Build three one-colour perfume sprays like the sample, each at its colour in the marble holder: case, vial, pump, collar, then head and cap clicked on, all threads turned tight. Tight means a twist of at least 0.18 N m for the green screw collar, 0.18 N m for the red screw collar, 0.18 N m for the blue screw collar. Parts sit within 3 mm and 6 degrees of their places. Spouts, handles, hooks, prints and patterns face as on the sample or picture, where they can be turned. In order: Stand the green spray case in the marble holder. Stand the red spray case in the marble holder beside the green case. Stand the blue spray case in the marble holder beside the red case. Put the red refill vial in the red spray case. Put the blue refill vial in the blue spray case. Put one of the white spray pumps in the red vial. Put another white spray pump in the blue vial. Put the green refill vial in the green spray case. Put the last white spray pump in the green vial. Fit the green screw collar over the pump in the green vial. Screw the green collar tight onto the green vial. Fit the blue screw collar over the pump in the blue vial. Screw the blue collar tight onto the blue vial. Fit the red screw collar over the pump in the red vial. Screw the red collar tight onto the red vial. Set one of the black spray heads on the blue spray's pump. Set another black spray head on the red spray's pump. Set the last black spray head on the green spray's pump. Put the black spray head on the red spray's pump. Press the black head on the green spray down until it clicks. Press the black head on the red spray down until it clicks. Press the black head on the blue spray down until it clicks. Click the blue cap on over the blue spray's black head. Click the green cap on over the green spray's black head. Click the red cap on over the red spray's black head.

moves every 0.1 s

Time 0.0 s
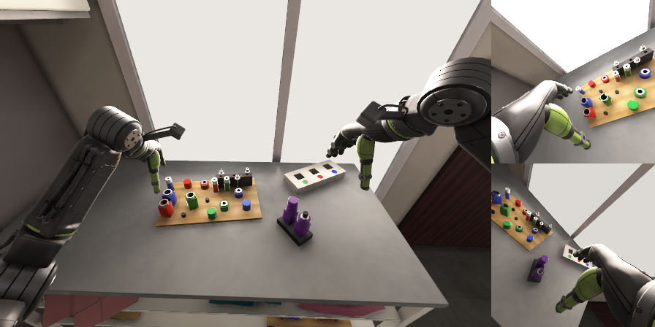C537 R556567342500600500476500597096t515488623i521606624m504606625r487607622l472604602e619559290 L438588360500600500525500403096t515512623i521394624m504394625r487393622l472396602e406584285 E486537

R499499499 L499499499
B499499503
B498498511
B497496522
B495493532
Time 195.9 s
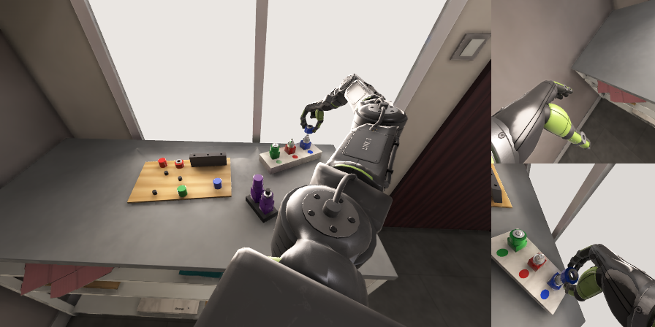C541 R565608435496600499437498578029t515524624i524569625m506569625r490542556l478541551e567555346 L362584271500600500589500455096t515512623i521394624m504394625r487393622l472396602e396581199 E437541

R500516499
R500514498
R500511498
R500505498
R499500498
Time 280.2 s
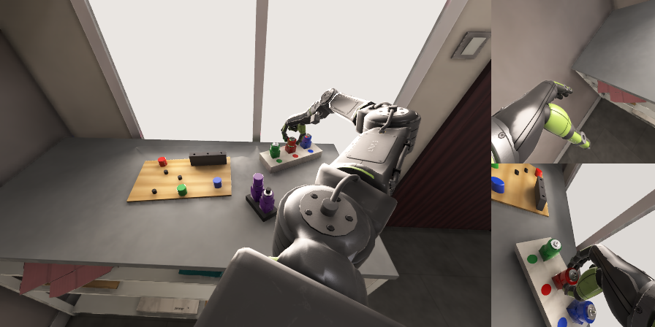C541 R547617427498600504416496554032t515522624i524568625m507569626r490540566l479539560e573554342 L362582271500600500589500455096t515512623i521394624m504394625r487393622l472396602e396580199 E437541

R501499498500510500500t502520495i499493498m499493497r500500497
R500499499500516500500t502520495i499491498m499491497l501500497
R500499498500523500500t502520495i498489498m499489497r500500497
R500499498500529500500r500500497l501501497
R500499498500531500500
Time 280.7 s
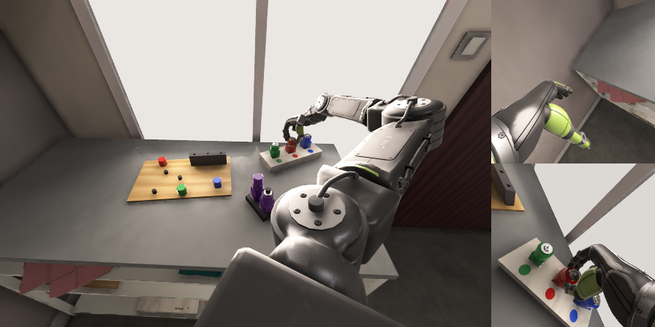C541 R547617427500600504440497580029t515524624i523568626m506569625r490540562l479539556e577548337 L362582271500600500589500455096t515512623i521394624m504394625r487393622l472396602e396580199 E437541

R500499498500529500500i499489497r500500497l500500498
R501500498500525500500m500490496l500500498
R500500498500522500500r500501497l500500498
R501500497500521500500e481473509
R500500497500522501500i498490497l500501498e483481509
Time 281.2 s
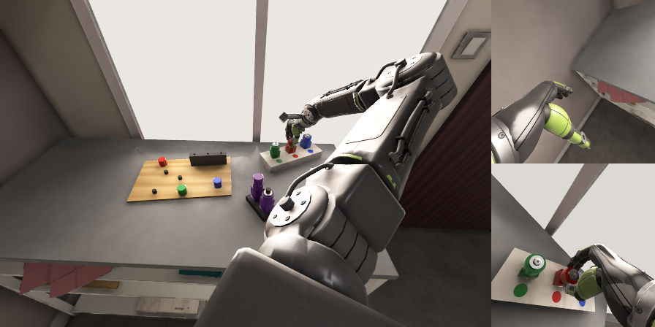C541 R547617427502600504485496599029t515524624i524568625m506568625r491541558l479540553e571531339 L362583271500600500589500455096t515512623i521394624m504394625r487393622l472396602e396580199 E437541

R500501497499524501500t503520495r499501498
R501501498499527500500
R501501499500530499500
R501501499500532499500m500490497r500502499l500501499
R501500500500539500500
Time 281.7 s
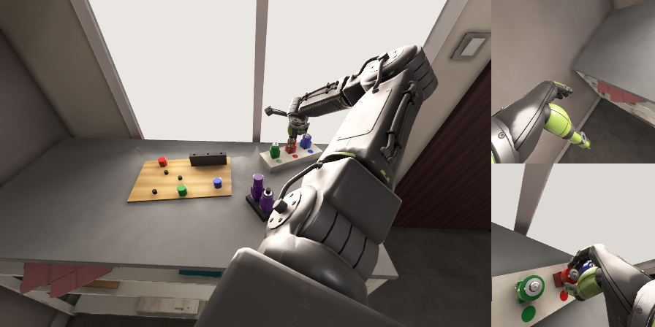C541 R547617428503600503539496592029t515524624i523568625m506568625r490543556l478542551e565529343 L362583271500600500589500455096t515512623i521394624m504394625r487393622l472396602e396580199 E437541

R501500501500549500500
R501499501501553499500
R500498501501554499500
R501499499500538500500
R501499497499516500500
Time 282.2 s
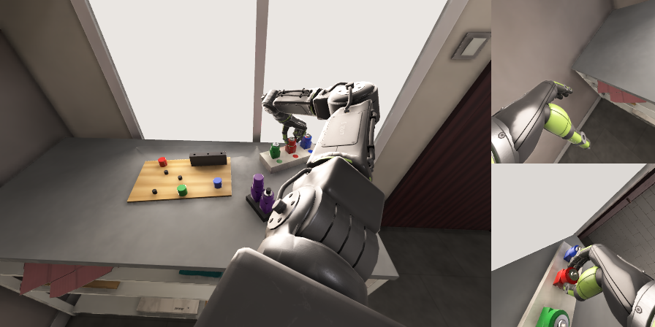C541 R547618428504600500593496535029t515524624i523568625m506568625r490543556l478542551e556546353 L362583271500600500589500455096t515512623i521394624m504394625r487393622l472396602e396580199 E437541

R501499497
hold
hold
hold
hold
hold
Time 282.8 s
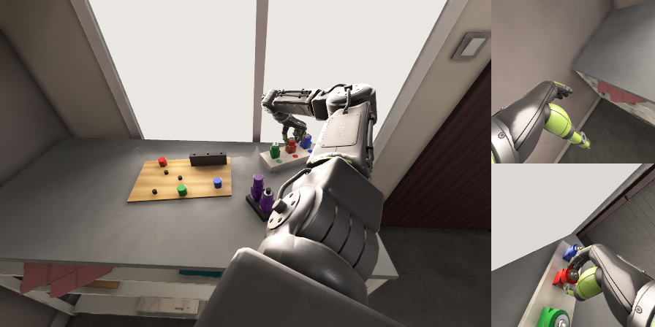C541 R547618427504600499594497534029t515524624i523568625m506568625r490543556l478542551e556548353 L362583271500600500589500455096t515512623i521394624m504394625r487393622l472396602e396580199 E437541

R501498498500499500500t502515496i499492498m500493497
R501498498500498500500t501505499i500497499m500497499
R500498498500498500500t500499500i500501500m500501500
R500498498500494500500t500497500i500503500m500503500
R501498498500477500500t500496500i500505500m500505500
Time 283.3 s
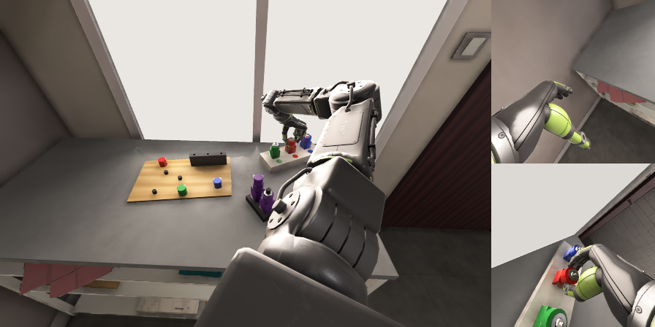C541 R547618427504600499590497544034t515521624i524570625m506570625r490543556l478542551e556546353 L362583271500600500589500455096t515512623i521394624m504394625r487393622l472396602e396580199 E437541

R501499497500460500500t500494500i500508500m500508500r500498504l500498504e518466483
R501499496500453501500t500496500i500505500m500506500l500499503
R501499496499452501500t500498500m500503500r500498507l501498506
R500499497500455501500r500500504
R500500497500459501500r500500502l500500503
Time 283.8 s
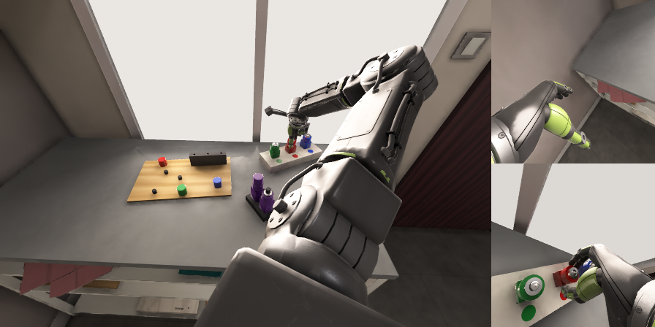C541 R547618427503600502525497597044t515517624i524576625m506577625r490541562l479539557e565529343 L362582271500600500589500455096t515512623i521394624m504394625r487393622l472396602e396580199 E437541

R500499498500465501500r500500502l500500502
R500497500500473501500r500500502l500500502
R500496500501477500500l501499502e513511494
R501497500501478500500r500500502e522523490
R500498500500478500500
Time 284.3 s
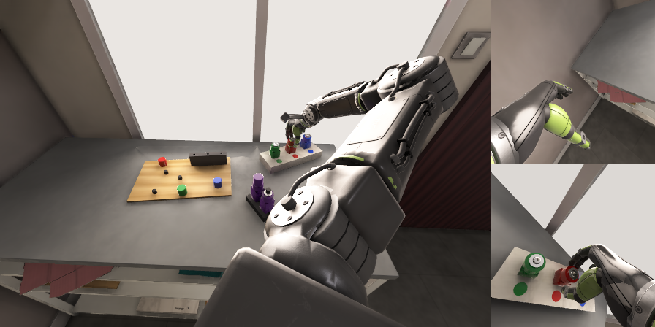C541 R547617427501600504476497597044t515517624i524576625m506577625r490541565l479539559e572532339 L362583271500600500589500455096t515512623i521394624m504394625r487393622l472396602e396580199 E437541

R499499499500476500500r500499501
R499499499500474500500r500499501
R498498499500473500500
R498498499500471500500
R500498500500467499500
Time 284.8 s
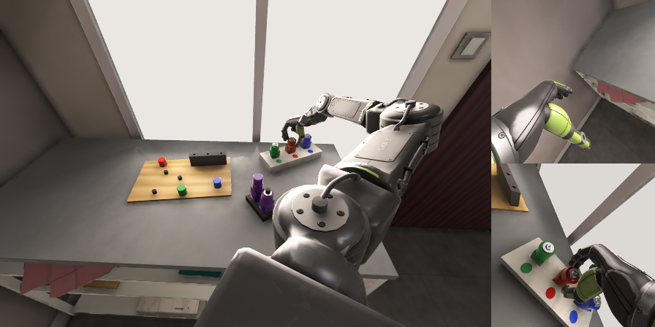C541 R547618427499600503432497573044t515517624i524576625m506577625r490540566l479539559e577550337 L362583271500600500589500455096t515512623i521394624m504394625r487393622l472396602e396580199 E437541

R500498500501464499500
R499497500501472500500
R499497499500487500500
R500498498500497500500
hold
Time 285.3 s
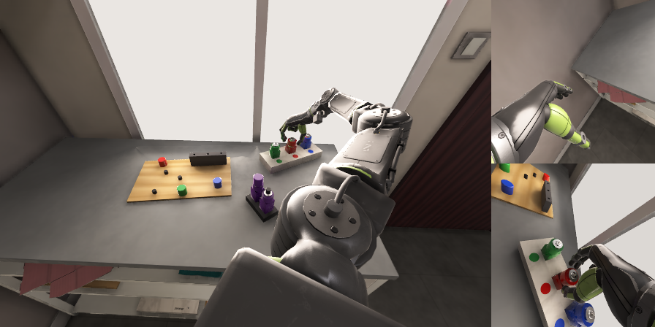C541 R547617427498600504412496547044t515517624i524576625m506577625r490540566l479539559e571556343 L362583271500600500589500455096t515512623i521394624m504394625r487393622l472396602e396580199 E437541

R501498498
hold
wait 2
Rt500501500i500499500m500499500
R500499498500501500500t500505500i500495500m500495500
R501499498500502500500
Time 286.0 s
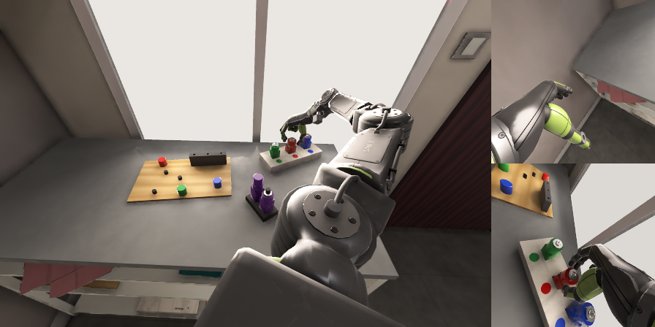C541 R547617427498600504412496548042t515518624i524575625m506575625r490540566l479539559e571556343 L362583271500600500589500455096t515512623i521394624m504394625r487393622l472396602e396580199 E437541

R501499498500502500500t500505500i500495500m500495500
R500498499500502500500t500504500i500495500m500495500
R500498499500502500500t500504500m500495500
R500498499501503500500t500499500i500498500m500495500
R500498498501504500500t500504499m500498499
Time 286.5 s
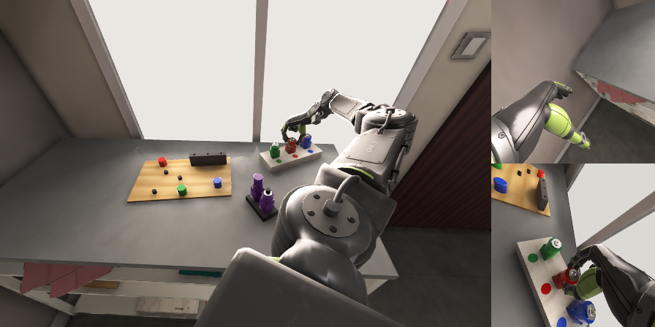C541 R547617427498600504415496553033t515521625i524569625m506569626r490540566l479539559e572555342 L362583271500600500589500455096t515512623i521394624m504394625r487393622l472396602e396580199 E437541

R500499498500505500500t501513497i499495499m500496498r500500498l500500498
R500499498500510500500t502521495i499492498m500493497r500500497
R500499498500516500500t502521495i499490498m500491497l501500497
R500499498500524500500m500490497r500500497
R500499498500530500500i498489497r500500497l501501497
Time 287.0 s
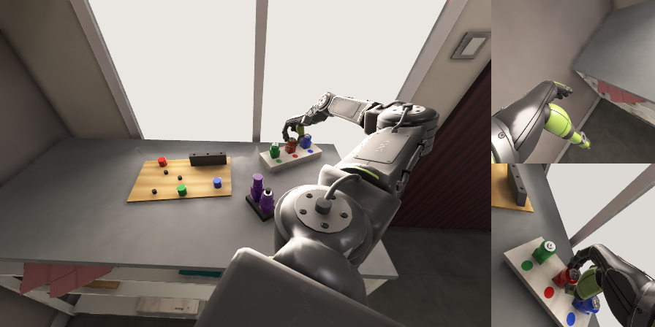C541 R547618427499600504431497572029t515524624i524569626m507569625r490540563l479539557e577551338 L362583271500600500589500455096t515512623i521394624m504394625r487393622l472396602e396580199 E437541

R501499498500531500500
R500500498500529500500m499489496r500500497l500500498e496470499
R500500498500526500500r500500497l500500498
R500500498500524500500
R501500497500523500500
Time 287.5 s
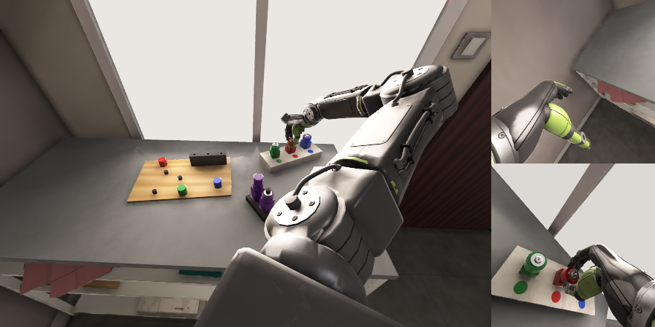C541 R547618427502600504476497597029t515524624i524568625m506569625r491540559l479540553e574535338 L362583271500600500589500455096t515512623i521394624m504394625r487393622l472396602e396580199 E437541

R500500497500523500500r500501498l500501498e484482508
R500501497499526500500
R501501498499530500500
R501500499500532500500m500490497r499501499l500501499
R500500499501537500500
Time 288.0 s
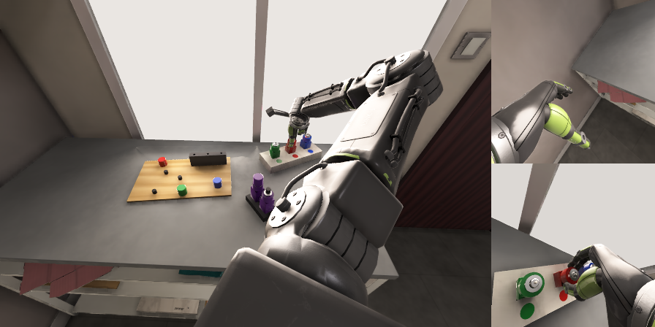C541 R547617427503600503526497596029t515524624i523568625m506569625r490541557l479541551e567530342 L362583271500600500589500455096t515512623i521394624m504394625r487393622l472396602e396580199 E437541

R501500500500546500500
R501499501500553499500r500502499
R500498502500554499500
R500498500500545500500
R501499498500524500500
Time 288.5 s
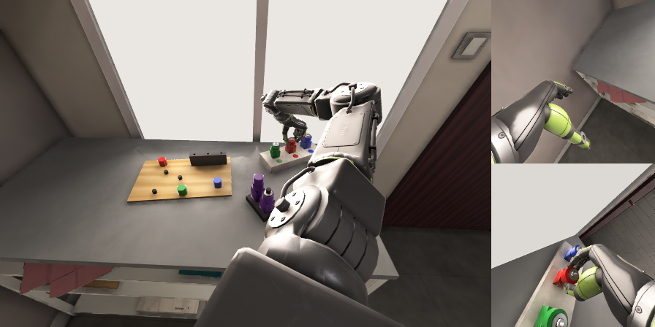C541 R547618427504600500591497540029t515524624i523568625m506568625r490543556l478541551e557546352 L362583271500600500589500455096t515512623i521394624m504394625r487393622l472396602e396580199 E437541

hold
hold
hold
hold
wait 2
Rt502515496i499492498m500493497
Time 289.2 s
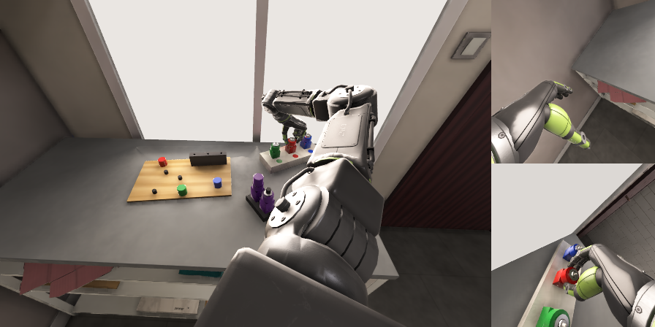C541 R547618427504600499594497535029t515524624i523568625m506568625r490543556l478541551e556548353 L362583271500600500589500455096t515512623i521394624m504394625r487393622l472396602e396580199 E437541

R500498498500498500500t501505499i500497499m500497499
Rt500499500i500501500m500501500
R501498498500495500500t500497500i500503500m500503500
R501498498500478500500t500496500i500505500m500505500
R501499497500460500500t500494500i500507500m500508500r500498504l500499503
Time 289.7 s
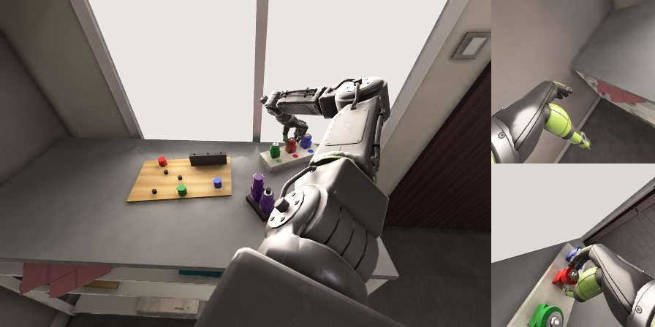C541 R547618427504600500582496557037t515520624i524572625m506572625r490543556l478541551e559544351 L362583271500600500589500455096t515512623i521394624m504394625r487393622l472396602e396580199 E437541

R501499496500452501500t500496500i500505500m500506500e522467479
R500499496499452501500m500503500r500498507l501498506
R500499496499454501500l500499503
R500500497500456501500r500500504
R500499498500464501500r500500502l500500502
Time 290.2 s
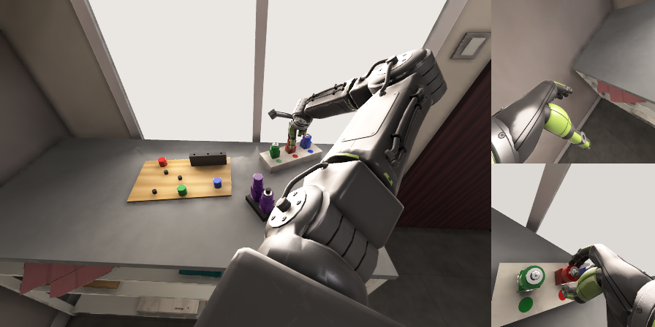C541 R547618427503600502509497600045t515517624i524576625m506577625r490541563l478539556e568530341 L362583271500600500589500455096t515512623i521394624m504394625r487393622l472396602e396580199 E437541

R501497499501473501500t500501500r500500502
R501497500501477500500r500500502
R501497500501478500500r500500502l500500502
R500498500500478500500
R499499499500476500500
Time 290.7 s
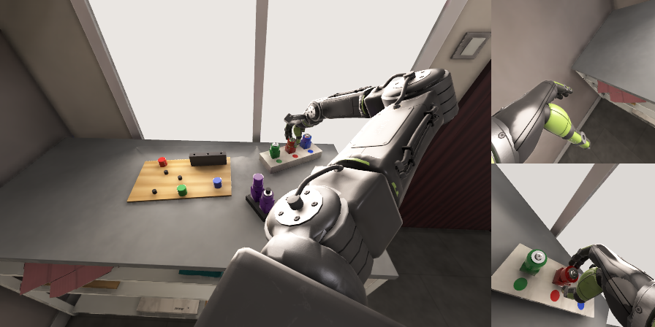C541 R547618427501600504467497594044t515517624i524576625m506577625r490540566l478539559e574536338 L362583271500600500589500455096t515512623i521394624m504394625r487393622l472396602e396580199 E437541

R499499499500474500500l501500501
R499498499500472499500
R499498500500468499500
R500498500500463500500
R499498500500464500500
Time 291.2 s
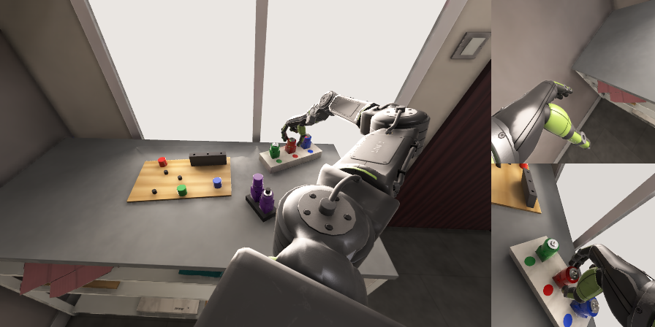C541 R547618427498600503419497559044t515517624i524576625m506577625r490540566l479539560e575554340 L362583271500600500589500455096t515512623i521394624m504394625r487393622l472396602e396580199 E437541

R499497499501478500500
hold
hold
hold
hold
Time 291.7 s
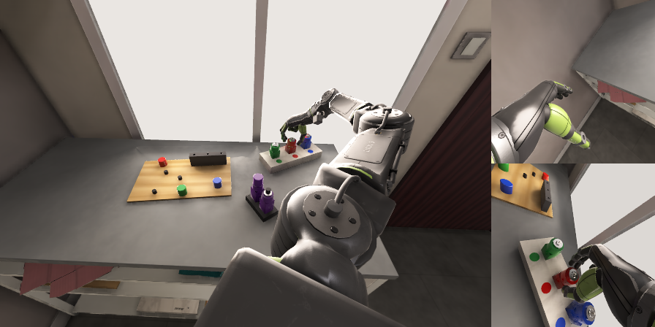C541 R547617427498600504412496548044t515517624i524576625m506577625r490540566l479539560e571556343 L362583271500600500589500455096t515512623i521394624m504394625r487393622l472396602e396580199 E437541

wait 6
R500498498
hold
hold
hold
hold
hold
R499498499500501500500t500505500i500495500m500495500
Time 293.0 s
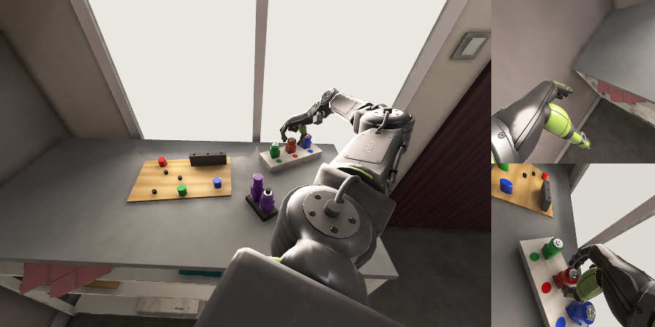C541 R547618427498600504413497548044t515517624i524576625m506577625r490540566l479539560e571556343 L362583271500600500589500455096t515512623i521394624m504394625r487393622l472396602e396580199 E437541

R499498499500502500500
R499499499500502500500m500495500
R500499498500502500500t500504500i500495500m500495500
R500498498500502500500t500499500m500495500
R500498499500503500500i500495500m500495500
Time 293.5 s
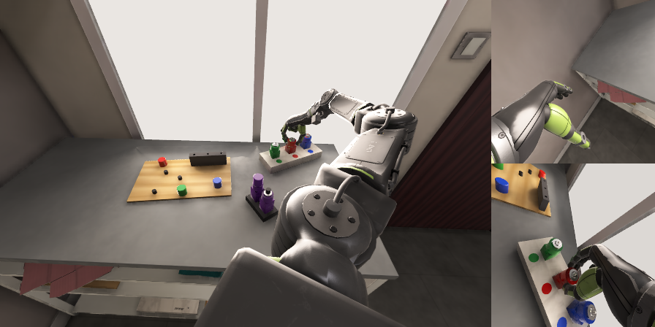C541 R547618427498600504414497552033t515522625i524569625m506570626r490540566l479539560e572555342 L362583271500600500589500455096t515512623i521394624m504394625r487393622l472396602e396580199 E437541

R500499499500504500500t500504499i500499499m500499499
R500499498501505500500t501514497i499497499m500497498r500500498l500500498
R501499498500510500500t502522495i499495498m500494497r500500497
R500499498500517500500t502521495i499492498m500491497l501500497
R500499498500524500500i499491498m500490497r500500497
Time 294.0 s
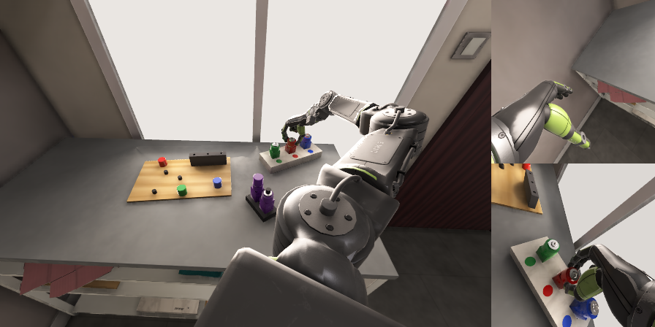C541 R547618427499600503422497562030t515524624i524569625m506570625r490540564l479539558e575553339 L362583271500600500589500455096t515512623i521394624m504394625r487393622l472396602e396580199 E437541

R500499498500529500500i499490498r500500497l501500498
R501499498501531500500l500500498
R500499498501529500500r500500497l500500498
R500499498500525500500t502516496i498491498l500500498
R500499498500522501500t503518496r500500497l500501498
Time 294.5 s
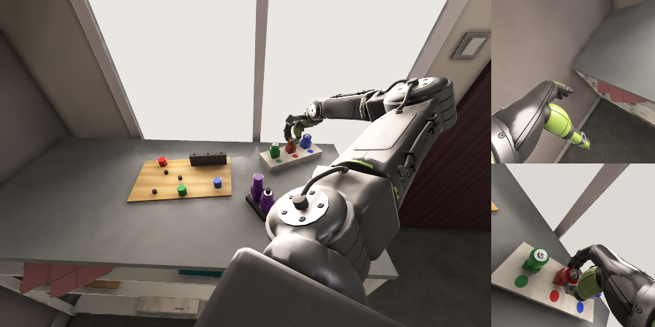C541 R547618427502600504464496593029t515525624i524569625m506570625r490540560l479539555e575537337 L362583271500600500589500455096t515512623i521394624m504394625r487393622l472396602e396580199 E437541

R501500497500521501500t503518495l500501498
R501500497499522500500r500501498l500501498
R500500497499524500500i499490498
R500501498500528500500
R501500498500530500500r499501499l500501499
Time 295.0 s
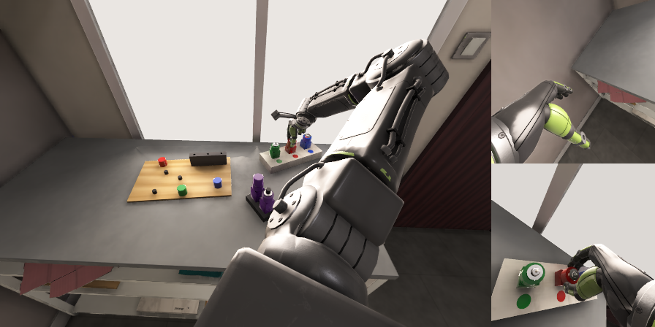C541 R547618427503600504511496599029t515525624i524569625m506570625r491541557l479541552e566527342 L362583271500600500589500455096t515512623i521394624m504394625r487393622l472396602e396580199 E437541

R501500498500531500500
R501500500500540500500
R501500501500549499500r500501499
R500499501500554499500
R500498501500552500500
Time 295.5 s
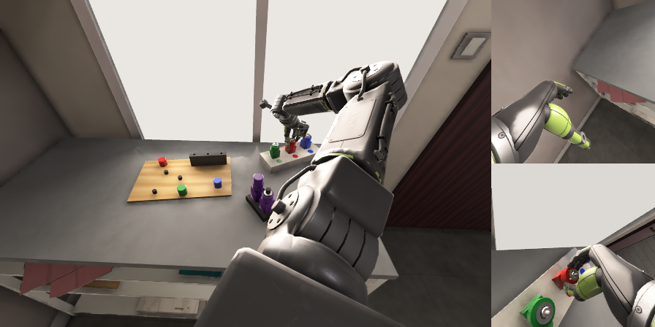C541 R547618428504600502572496569029t515524624i524568625m506569625r490542556l478542551e559539350 L362583271500600500589500455096t515512623i521394624m504394625r487393622l472396602e396580199 E437541

R501498499500534500500
R501498497500513500500
hold
hold
hold
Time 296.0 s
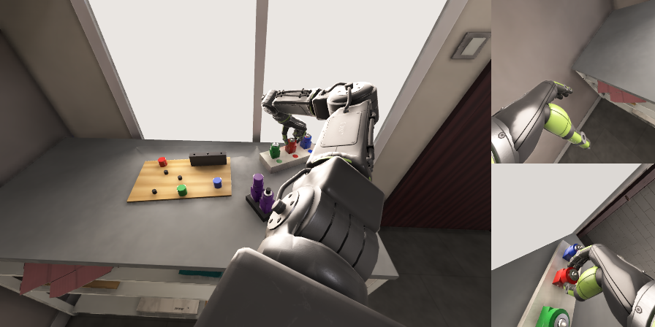C541 R547618427504600500594496535029t515524624i524568625m506569625r490542556l478542551e556547353 L362583271500600500589500455096t515512623i521394624m504394625r487393622l472396602e396580199 E437541

hold
hold
hold
Rt502510498i499495499m500495499
R500498499500498500500t499500500i500499500m500499500
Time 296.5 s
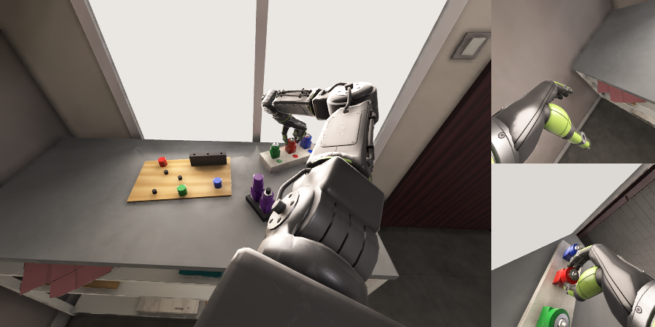C541 R547618427504600500594497535030t515524624i524569626m506570625r490542556l478542551e556547353 L362583271500600500589500455096t515512623i521394624m504394625r487393622l472396602e396580199 E437541

Rt500498500i500502500m500502500
R501498498500495500500t500496500i500504500m500504500
R501499498500477500500t500495500i500508500m500507500r500499502l500499501
R501499497500459500500t500495500r500497503l501497503
R501499495499452501500t500497500m500503500r500498506l500498505e518464480
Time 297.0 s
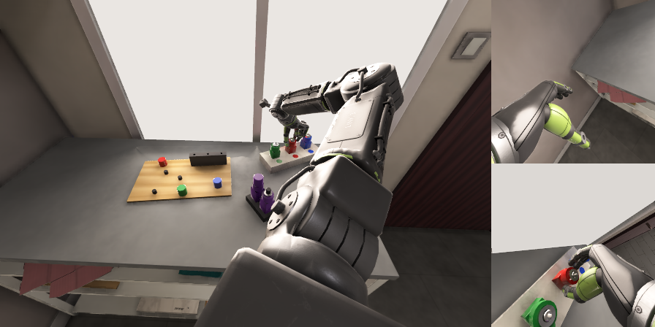C541 R547618427504600501570496572044t515518624i524576626m506577626r490540558l479540553e560537349 L362583271500600500589500455096t515512623i521394624m504394625r487393622l472396602e396580199 E437541

R501499495499452501500i499501500e516473481
R501499496500455501500r500500503l500500502e513481484
R501499497499460501500r500500502l501500502e507486489
R500499498499465501500r500500502
R501497499501473500500r500500502
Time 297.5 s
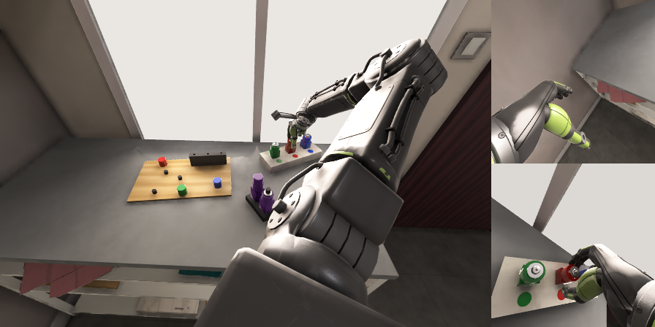C541 R547618426502600502501498600045t515517624i523577626m506577626r490540564l479539557e565526342 L362583271500600500589500455096t515512623i521394624m504394625r487393622l472396602e396580199 E437541

R500497500502478500500r500500502l500500502
R501497500501479500500r500500502
R500498499500479500500l500500502
R499499499500478500500
R499499499500476500500
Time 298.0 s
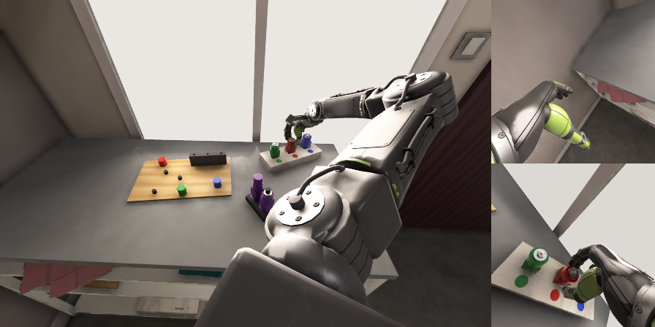C541 R547618427501600504462497592045t515517624i523577626m506577626r490540566l478539559e575537337 L362582271500600500589500455096t515512623i521394624m504394625r487393622l472396602e396580199 E437541

R499498499500474500500
R498498500500474500500
R499498500500470499500
R500498500500462499500
R500497500500464500500
